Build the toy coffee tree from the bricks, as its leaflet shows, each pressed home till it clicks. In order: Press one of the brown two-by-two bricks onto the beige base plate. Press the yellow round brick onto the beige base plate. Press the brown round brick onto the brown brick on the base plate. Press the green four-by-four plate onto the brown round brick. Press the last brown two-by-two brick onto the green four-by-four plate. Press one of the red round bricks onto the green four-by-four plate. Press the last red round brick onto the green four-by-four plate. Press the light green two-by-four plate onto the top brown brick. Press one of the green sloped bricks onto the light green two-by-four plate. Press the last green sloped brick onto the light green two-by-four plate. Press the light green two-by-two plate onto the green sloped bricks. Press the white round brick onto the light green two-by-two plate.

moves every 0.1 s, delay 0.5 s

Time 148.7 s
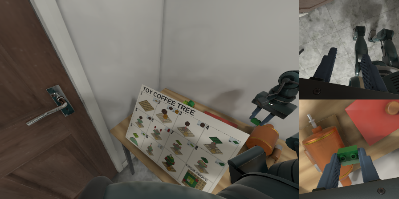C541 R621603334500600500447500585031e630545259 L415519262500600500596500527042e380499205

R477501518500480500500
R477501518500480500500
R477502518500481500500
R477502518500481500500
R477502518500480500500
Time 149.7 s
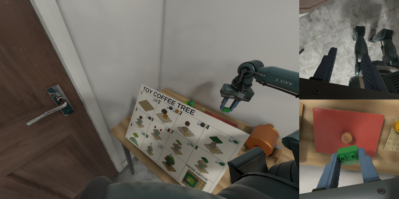C541 R596603353500600500404500529031e624540283 L415518262500600500596500527042e380499205

R477501518500480500500
R477501519501480500500
R477502518501480500500
R477502517500480500500e481495521 Le500501500
R476501518500480500500
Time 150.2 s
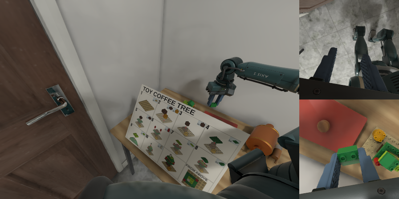C541 R583604362500600500400500492031e618539296 L415518262500600500596500527042e380499205

R476500519501481500500
R477502517500481500500
R480503515500482500500
R483505513500485500500
R487506510500490500500
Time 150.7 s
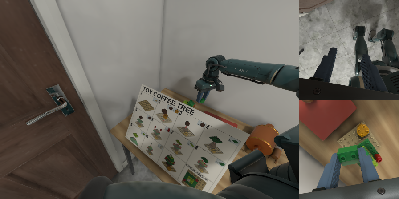C541 R571605372500600500410500457031e609538307 L415518262500600500596500527042e380499205

R492507506500494500500
R497506503501497500500
hold
hold
hold
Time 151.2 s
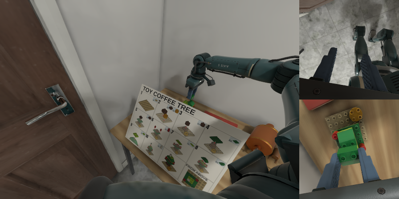C541 R560606380500600500428500430031e598537317 L415518262500600500596500527042e380499205

R500501500499500500500
R500502500
R499502500
hold
R500500500
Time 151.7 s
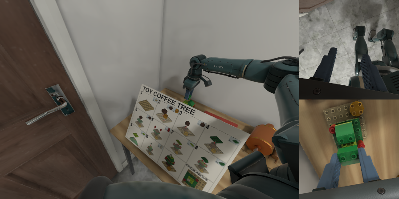C541 R558609382500600501433500426031e596538318 L415518262500600500596500527042e380499205

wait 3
R500503500500499500500
R500506501
R500510501
R501512500
R501511500
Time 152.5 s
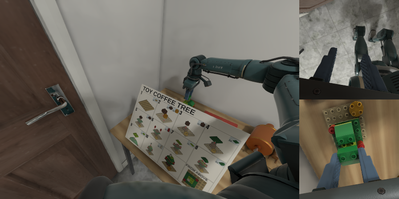C541 R558609382500600500433500426031e596538319 L415518262500600500596500527042e380499205

R501509500
R500507500
R500507499
R500507500
R500508500
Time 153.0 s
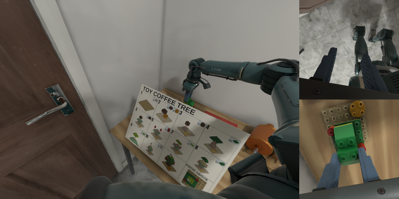C541 R558614382500600500433500425031e595540319 L415518262500600500596500527042e380499205

R500509500
R501511500
hold
hold
hold
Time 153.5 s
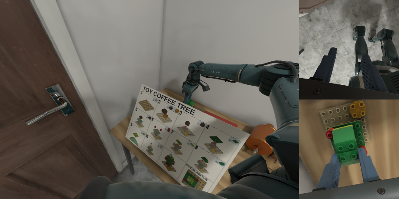C541 R558616382500600500433500425031e595541320 L415518262500600500596500527042e380499205

R501510500
hold
R501512500
hold
R501513500
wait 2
R501507500
R501502500500499500511
R501501500
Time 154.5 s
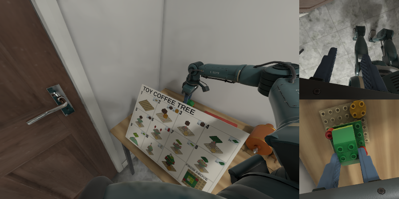C541 R558617383500600500433500425031e594542320 L415518262500600500596500527042e380499205

R500500500500500500500
hold
hold
hold
R500497500 L500502499
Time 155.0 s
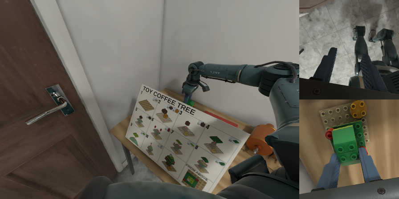C541 R558617382500600500434500425037e594541319 L415518262500600500596500527042e380499205

R500492499 L500503497
R501486499 L500505495500501500500
R502483496500501500500 L500506495
R505483488500504500500 L500506495500501501500
R508486479500506500507 L499504496500501501500
R515492467500509500500 L500502497500501500500
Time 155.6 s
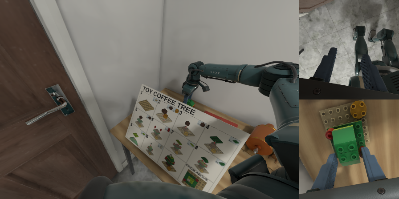C541 R558617382500600500434500425042e595541319 L415518261500600500596500527042e380499205

R518498458500512500500
R520504452500514500500
R519508450499515500500
R519512448499516500500
R519513449499516500500
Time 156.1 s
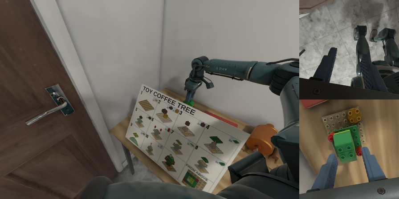C541 R560609377500600500430500428042e600538315 L414521259499600500597501525042e379501203

R518514450500516500500
R518515449500516500500
R518515449500516500500e517504453
R518514451499516500500e514504452
R515513458499514500500e510502458
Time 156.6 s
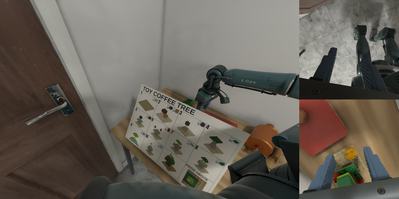C541 R570611353500600501414500448049e618540296 L415521259500600500597500525042e379501203

R511513466500511500500e506500467
R508512477500507500500
R505510487499503500500
R502506495
R501504499
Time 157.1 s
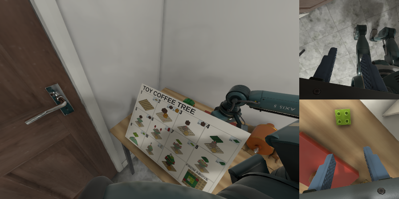C541 R580617326500600501403500475049e628541272 L415520259500600500597500525042e379501203

R500502500500500500500
R500501500
hold
hold
R500506501500501500500
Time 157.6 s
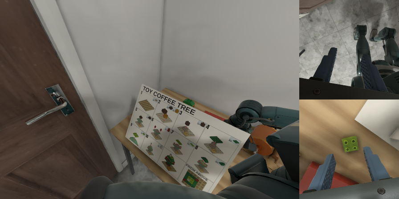C541 R583623315500600500401500487049e629541262 L415521259500600500597500525042e379501203

R499513501
R498520501
R497524501500501500500
R498523500
R499518500
